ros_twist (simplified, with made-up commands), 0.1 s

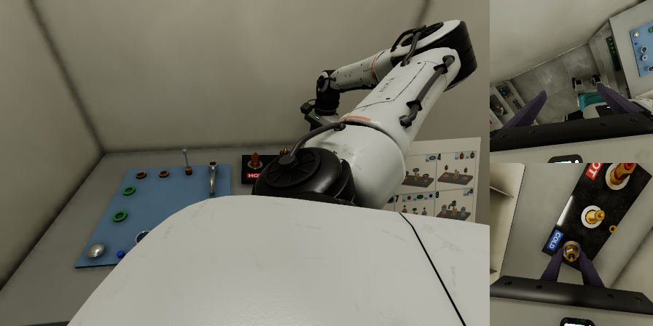R -42 -750 954, 0 0 -100, 53 -85 0, 40. L 316 198 1378, 0 0 -100, 0 -100 0, 128. Base. Head -79 37. Camera 86 -86 1390, 15 -79 -60, -98 -18 0

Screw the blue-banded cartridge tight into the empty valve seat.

right_twist: {linear: {x: 0.000, y: 0.000, z: 0.000}, angular: {x: 0.00, y: 0.00, z: 0.00}}
right_gripper: {position: 0.017}
left_twist: {linear: {x: 0.000, y: 0.000, z: 0.000}, angular: {x: 0.00, y: 0.00, z: 0.00}}
left_gripper: {position: 0.128}
cmd_vel: {linear: {x: 0.000, y: 0.000}, angular: {z: 0.00}}
head: {pan: 0.00, tilt: 0.00}
